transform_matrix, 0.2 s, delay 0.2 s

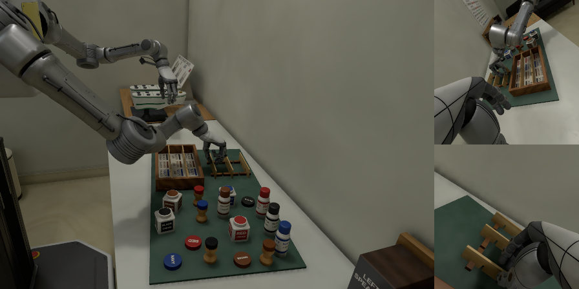R 698 -49 53, 0 0 -100, 99 -16 0, 10, tips 16 38 134, 25 66 135, 7 63 135, -11 43 71. L 573 310 211, 0 0 -100, -34 94 0, 60, tips 12 -13 134, 26 -89 136, 7 -89 135, -11 -44 71. Base. Camera 310 -1050 636, 33 84 -43, 94 -34 7
right matrix: 0.155 0.988 0.002 0.698 0.988 -0.155 -0.002 -0.049 -0.002 0.002 -1.000 0.053; gripper: 0.010; thumb: 0.016 0.038 0.134; index: 0.025 0.066 0.135; middle: 0.007 0.063 0.135; ring: -0.011 0.043 0.071
left matrix: -0.940 -0.340 -0.003 0.573 -0.340 0.940 0.000 0.310 0.003 0.001 -1.000 0.211; gripper: 0.060; thumb: 0.012 -0.013 0.134; index: 0.026 -0.089 0.136; middle: 0.007 -0.089 0.135; ring: -0.011 -0.044 0.071
base: 0.000 0.000 0.000

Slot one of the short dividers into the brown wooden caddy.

right matrix: 0.156 0.988 0.004 0.698 0.988 -0.156 -0.002 -0.049 -0.001 0.004 -1.000 0.045; gripper: 0.000; thumb: 0.018 0.043 0.134; index: 0.025 0.059 0.135; middle: 0.007 0.057 0.135
left thumb: 0.013 -0.013 0.134; index: 0.026 -0.089 0.135; ring: -0.011 -0.044 0.072
